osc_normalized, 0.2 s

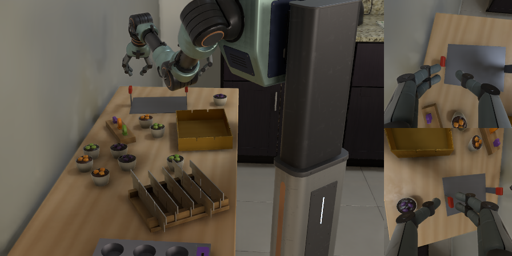R 591 -69 157, 1 38 -92, 56 76 32, 27, tips 0 -23 146, 12 21 146, -12 21 146. L 709 128 158, 43 -7 -90, -47 -87 -16, 27, tips 0 23 145, 12 -21 146, -12 -21 146. Base. Camera -920 917 756, 76 -49 -43, -55 -84 -2

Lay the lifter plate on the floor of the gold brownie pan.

[0.104, 0.024, -0.109, 0.000, 0.000, 0.000, 0.55, 0.000, 0.000, 0.000, 0.000, 0.000, 0.000, 0.000, 0.000, 0.000, 0.103, 0.027, -0.111, 0.001, -0.001, 0.007, 0.56, 0.000, 0.000, 0.000, 0.000, 0.000, 0.000, 0.000, 0.000, 0.000, 0.000, 0.000, 0.000]
